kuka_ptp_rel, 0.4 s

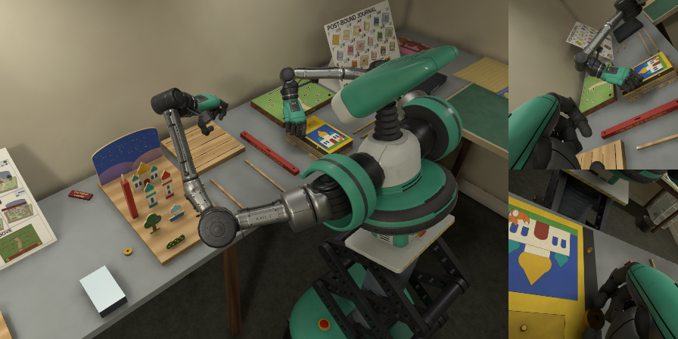R joints 107 30 -91 80 127 -99 -102, 491 -76 33, -1 -1 -100, -90 43 0, 13, tips 17 27 107, 17 67 108, 7 44 74, -10 40 66, -21 39 59. L joints 80 64 -20 94 121 -99 -37, 481 287 261, 6 -26 -96, -23 94 -26, 17, tips 17 -24 106, 17 -69 108, 7 -43 74, -10 -40 66, -21 -39 59. Torso joints 127. Base. Camera -327 832 992, 56 -47 -68, -65 -76 0

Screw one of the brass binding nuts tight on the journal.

R: PTP_REL {A1 0.06, A2 9.47, A3 -0.17, A4 9.58, A5 0.35, A6 15.92, A7 21.24}
R: GRIP(9.2)
R: SET_thumb({thumb_x 0.5, thumb_y 1.3, thumb_z 0.1})
R: SET_index({index_x 0.1, index_y -1.9, index_z -0.2})
L: PTP_REL {A1 0.00, A2 -0.04, A3 -0.04, A4 0.03, A5 -0.05, A6 0.03, A7 0.03}
